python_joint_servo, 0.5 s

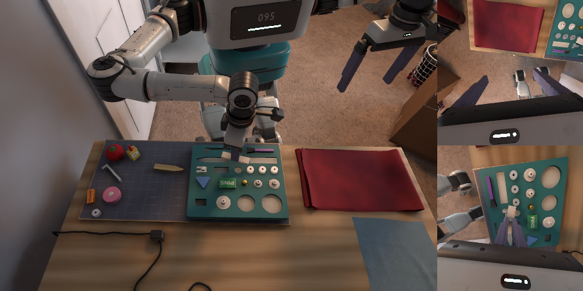R joints 91 40 -87 110 -88 93 10, 421 -150 79, 0 -1 -100, 87 -49 0, 11. L joints 123 50 -94 110 -62 103 -117, 380 213 249, 0 0 -100, 0 -100 0, 128. Torso joints 231. Camera 786 -287 702, -55 13 -83, 23 97 0
right.servo_j([1.593, 0.691, -1.527, 1.916, -1.535, 1.625, 0.171])
right.gripper.move(0.011)
left.servo_j([2.148, 0.864, -1.635, 1.921, -1.083, 1.791, -2.041])
left.gripper.move(0.128)
torso.move(0.231)

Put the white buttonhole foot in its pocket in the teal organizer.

right.servo_j([1.559, 0.416, -1.542, 1.757, -1.581, 1.594, 0.019])
right.gripper.move(0.008)
left.servo_j([2.149, 0.864, -1.633, 1.920, -1.082, 1.792, -2.042])
